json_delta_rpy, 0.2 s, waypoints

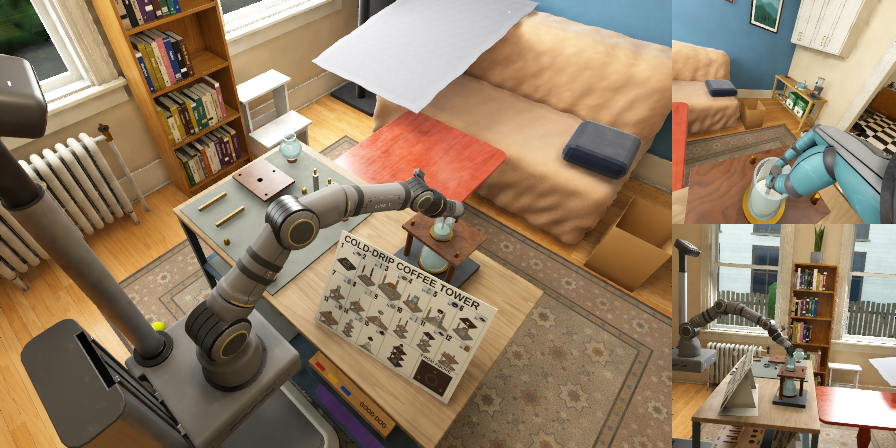R 702 -128 259, 37 28 -89, 60 -80 0, 4, tips 13 27 105, 14 49 106, 5 38 54. Base. Camera -29 -431 1063, 46 47 -75, 70 -71 -1

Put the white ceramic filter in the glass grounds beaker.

{"arm": {"position": {"x": -0.5, "y": -0.3, "z": -8.1}, "grip": 0.00, "thumb": {"thumb_x": 1.3, "thumb_y": 8.9, "thumb_z": -2.2}, "index": {"index_x": 1.0, "index_y": -8.2, "index_z": -2.3}, "middle": {"middle_x": 0.0, "middle_y": 0.0, "middle_z": -0.2}}, "base": {"forward": -0.1, "left": 0.0, "turn_left": 0.0}}
